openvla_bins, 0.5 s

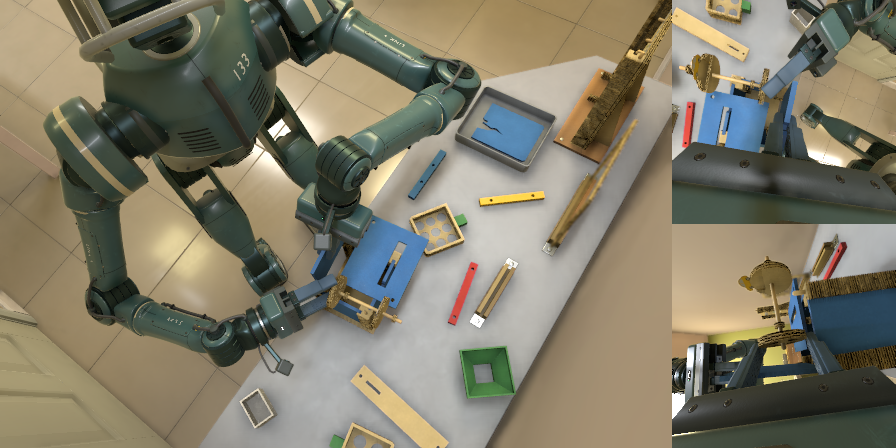R -9 117 887, 89 -43 16, 8 48 87, 61. L -16 44 849, -12 61 78, -89 -42 19, 6. Base. Camera 1045, -11 -35 -93

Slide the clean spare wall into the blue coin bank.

128 128 128 128 128 128 126 125 123 135 115 133 127 12 128 128 128
